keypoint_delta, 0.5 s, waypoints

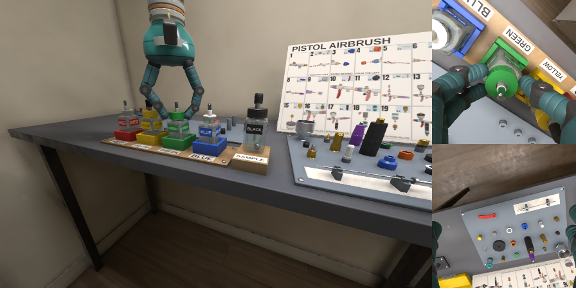R 245 -138 55, 0 100 0, -83 0 56, 126, tips 0 -75 146, 12 74 147, -12 74 147. L -84 41 305, 0 100 0, -97 0 -24, 30, tips 0 23 145, 12 -24 147, -12 -24 146. Base. Head 34 20. Camera 122, 0 35 94, 100 0 0

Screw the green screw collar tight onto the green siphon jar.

R500500500 L502499498518501463480501536t500504500i500496500m500498500 B500500500
